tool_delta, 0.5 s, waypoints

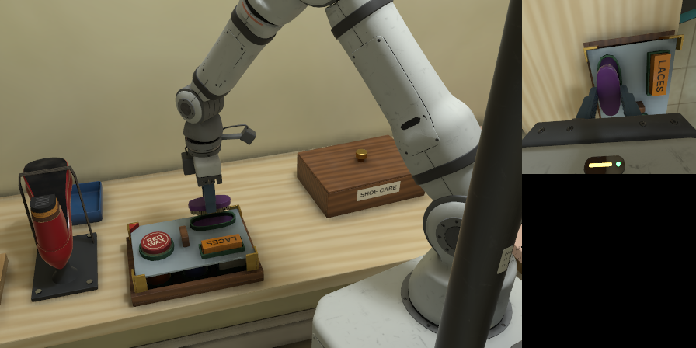R -122 653 921, 0 100 0, 22 0 -98, 35. Base. Camera 769, -1 54 84, 100 2 0

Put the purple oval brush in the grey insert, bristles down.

R504503510499500495497
